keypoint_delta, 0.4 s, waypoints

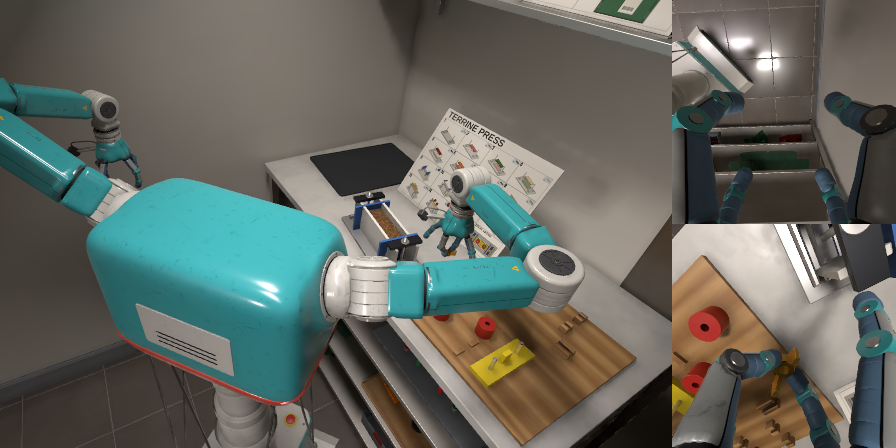R 338 691 782, 0 100 1, 78 -1 62, 11, tips 0 -12 123, 76 0 122, 0 12 123, -76 0 121. L -559 642 960, 0 100 0, -95 0 30, 89, tips 0 51 123, 51 0 123, 0 -51 123, -51 0 123. Base. Camera 831, 4 62 78, 100 -6 0

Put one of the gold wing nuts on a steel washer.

R414480551512499502489499494t500509495i500500500m500487493r500500500 L500500500496500502504500499t500500500i501500500m500500500r500500500 B500500500
